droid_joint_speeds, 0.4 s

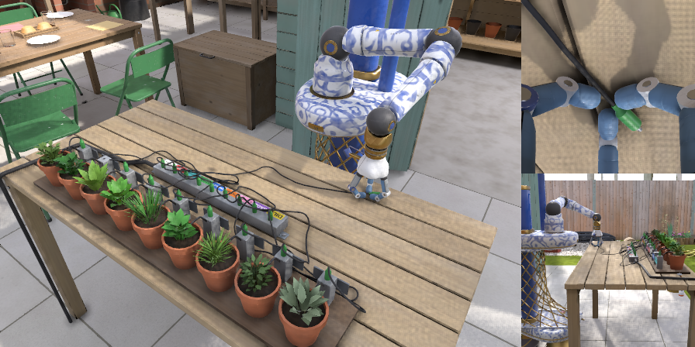R joints -96 78 -68 113 -92 -66 26, 354 300 -1, 0 2 -100, -76 65 1, 14, tips 0 -16 132, 13 8 132, -12 7 132. Torso joints 565. Base. Camera 1261 596 736, -64 -50 -58, -60 80 -1

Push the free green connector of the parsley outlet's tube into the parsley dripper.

[0.00, 0.00, 0.00, 0.00, 0.00, 0.00, 0.00, 0.92, 0.000, 0.012, -0.002, 0.005, 0.002, -0.001, -0.006, 0.001, -0.002, 0.000, 0.000, 0.000, 0.000]
